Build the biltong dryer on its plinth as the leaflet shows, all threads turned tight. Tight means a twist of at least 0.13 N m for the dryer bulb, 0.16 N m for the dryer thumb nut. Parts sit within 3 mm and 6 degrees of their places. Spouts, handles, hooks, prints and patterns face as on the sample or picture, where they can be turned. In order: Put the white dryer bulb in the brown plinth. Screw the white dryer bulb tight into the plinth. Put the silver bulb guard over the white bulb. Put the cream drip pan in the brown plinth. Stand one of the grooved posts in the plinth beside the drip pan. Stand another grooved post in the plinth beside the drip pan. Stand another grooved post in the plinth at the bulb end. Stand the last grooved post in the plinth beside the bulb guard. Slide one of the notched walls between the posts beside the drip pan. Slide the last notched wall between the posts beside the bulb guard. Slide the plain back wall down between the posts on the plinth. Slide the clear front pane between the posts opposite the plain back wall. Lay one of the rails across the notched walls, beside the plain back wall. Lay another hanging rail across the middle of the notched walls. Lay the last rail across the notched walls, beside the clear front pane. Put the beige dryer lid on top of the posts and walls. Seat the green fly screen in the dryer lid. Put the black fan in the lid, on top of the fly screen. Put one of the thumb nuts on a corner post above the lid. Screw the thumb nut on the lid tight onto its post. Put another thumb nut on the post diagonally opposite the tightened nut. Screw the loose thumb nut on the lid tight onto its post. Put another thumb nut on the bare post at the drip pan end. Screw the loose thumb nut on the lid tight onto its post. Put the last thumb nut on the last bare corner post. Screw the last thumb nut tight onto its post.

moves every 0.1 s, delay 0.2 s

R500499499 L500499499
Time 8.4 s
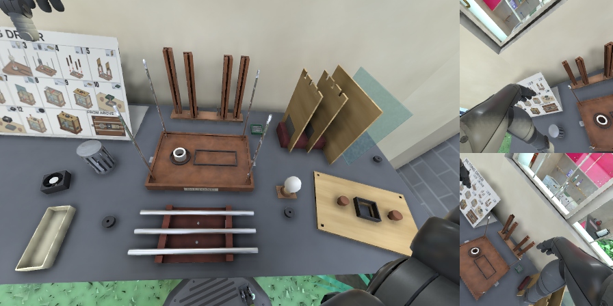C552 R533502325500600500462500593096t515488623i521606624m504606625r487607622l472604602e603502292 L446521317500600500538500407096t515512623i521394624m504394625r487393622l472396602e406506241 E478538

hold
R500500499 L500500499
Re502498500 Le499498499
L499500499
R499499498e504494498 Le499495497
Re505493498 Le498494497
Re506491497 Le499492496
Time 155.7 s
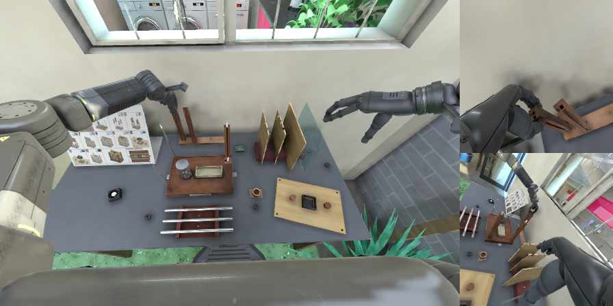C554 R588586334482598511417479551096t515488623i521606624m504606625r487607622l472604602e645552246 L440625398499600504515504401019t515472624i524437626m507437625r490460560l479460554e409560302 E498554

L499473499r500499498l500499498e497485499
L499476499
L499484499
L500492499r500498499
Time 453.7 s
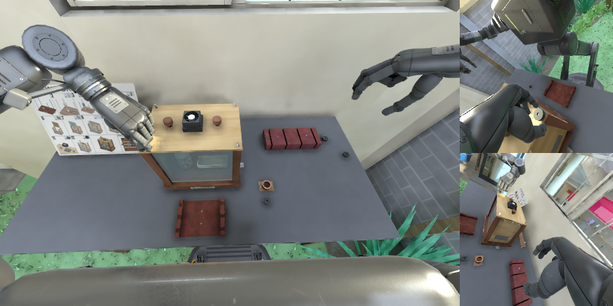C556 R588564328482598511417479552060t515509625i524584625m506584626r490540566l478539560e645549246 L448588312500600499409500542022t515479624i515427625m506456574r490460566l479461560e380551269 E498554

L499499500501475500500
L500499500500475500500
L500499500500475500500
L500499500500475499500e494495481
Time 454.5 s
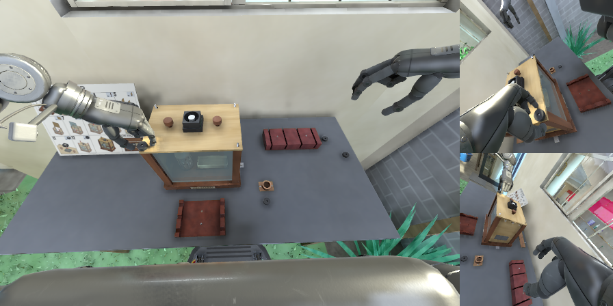C556 R588564328482598511417479552060t515509625i524584625m506584626r490540566l478539560e645549246 L448589312500600500405500470022t515479624i515427625m506456574r490460566l479461560e373550251 E498554

Lt500498500i500502500
Lt501496499i501506499r500500499l500500499
Lt500499500i500502500r499500500l500501500
Lt500495499i500506499r500500499l500500499
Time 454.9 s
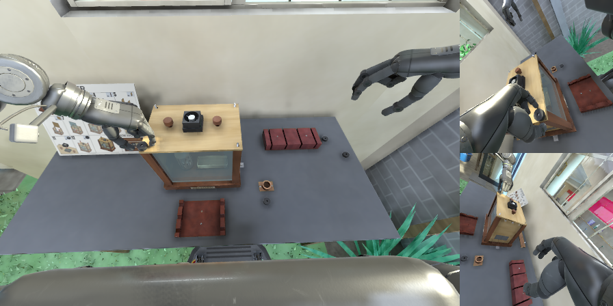C556 R588564328482598511417479552060t515509625i524584625m506584626r490540566l478539560e645549246 L448589312500600500405500469021t515478624i515428625m506456574r490460566l479461560e372550250 E498554

Lt500501501i500498501r500500501l500500501
Li500498500
hold
hold
Lr500500499
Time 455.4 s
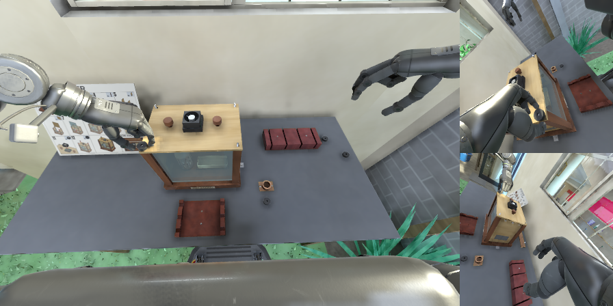C556 R588564328482598511417479552060t515509625i524584625m506584626r490540566l478539560e645549246 L448589312500600500405500469019t515477625i516430625m506456574r490460567l479461560e372550251 E498554

Lt500496500i500502500l500500499
Lt500494499i500504500
Lt500494499
Lt500495500i500504500
Li500504500
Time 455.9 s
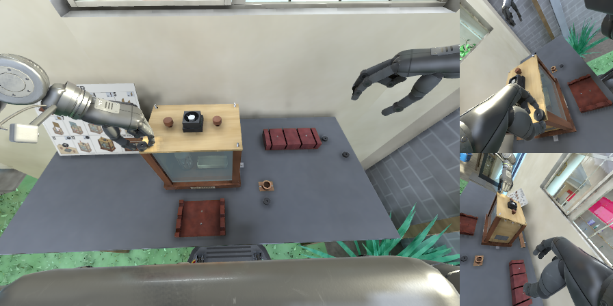C556 R588564328482598511417479552060t515509625i524584625m506584626r490540566l478539560e645549246 L448589312500600500405500469014t515473624i516431625m506456574r490460566l479461559e373550251 E498554

Lt500500501i500504500
Lt500499500i500501500
Lt501489497i501510497m500500499r500500499l500500499
Lt502478492i503520493m500500497r500500497l501500497
Lt503472489i504526490
Li504525490m500500497r500500497
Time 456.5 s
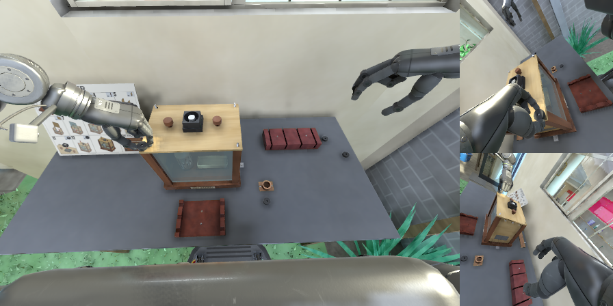C556 R588564328482598511417479552060t515509625i524584625m506584626r490540566l478539560e645549246 L448589312500600500405500469009t515470624i516435625m506456573r490460565l478461559e372550251 E498554

Lt503473489i504526489m500500497r500500497l501499498
Lm500500497l501499498
L501499499500500500500i500527489m500500497r500500497l500500498
Lm500500497r500500497l500500498
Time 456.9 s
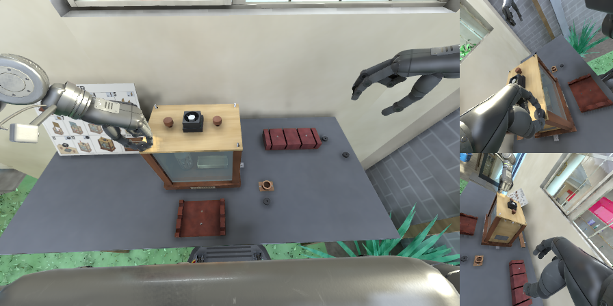C556 R588564328483598511417479552060t515509625i524584625m506584626r490540566l478539560e645549246 L448589312500600500405500469007t517468624i524436625m506456569r490460561l479460556e373550250 E498554

L501499502501501500500t506473489i494522490m500500497l500500498
L499499506501508500500t510473489i501523490m500500497r500499498l500499498
L498499507500515500500t512472489i502521491m500500497l500499498
L498499507500519500500
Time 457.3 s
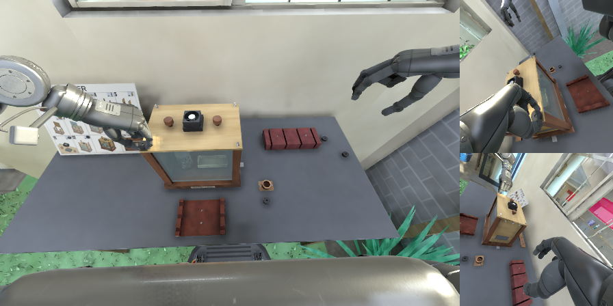C556 R588564328482598511417479551060t515509625i524584625m506584626r490540566l478539560e645549247 L448589311500600500404500471006t510468624i517439624m506456566r490460558l479460553e372550251 E498554

L499499506501520500500t510472488m500499498r499499499l500499499
L499499506501519499500
L499499506501519499500
L499499505501520500500t505472489r500499499
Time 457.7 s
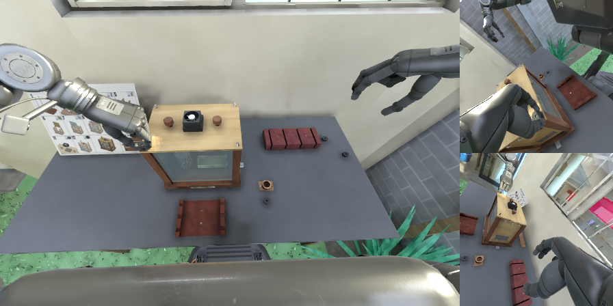C556 R588564328482598511417479552060t515509625i524584625m506584626r490540566l478539560e645549247 L448589311500600499400500500007t516469624i515438624m506456563r490459557l478459551e374551257 E498554

L500499504501520500500t502473489
L500499504500519500500e508497517
L500499504500520500500t498475490i504523491r500499499
L500499503500520500500
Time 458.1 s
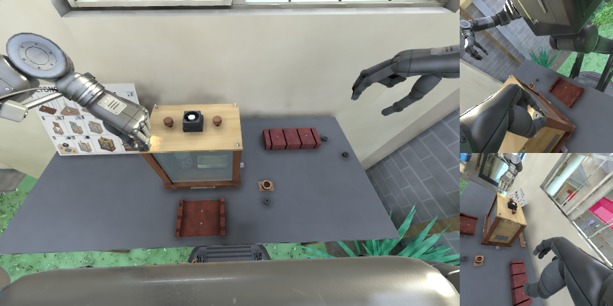C556 R588564328483598511417479552060t515509625i524584625m506584626r490540566l478539560e645549246 L448589311500600500405500530006t521467624i515437624m506455562r490458556l478458551e377552263 E498554

L500499502500520500500t495476490i504524490
L500499502500521500500
L500499502500521500500t492478491i505525490
L500499502501521500500
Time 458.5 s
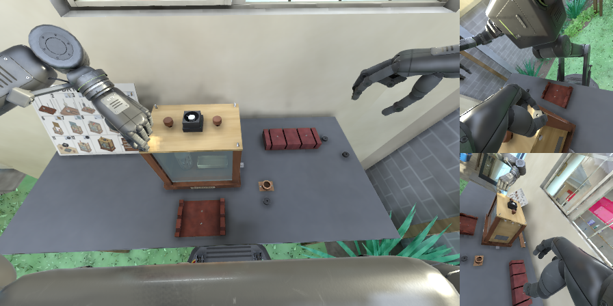C556 R588564328483598511417479552060t515509625i524584625m506584626r490540566l478539560e645549246 L448589311500600500418500557004t525465623i515437625m506455562r490457556l478458551e381551271 E498554

L500499501501519500500t488479491i505526489
L501498503501515500500t493478491i498522490e508496511
L502498504500510500500
L504498505501507500500
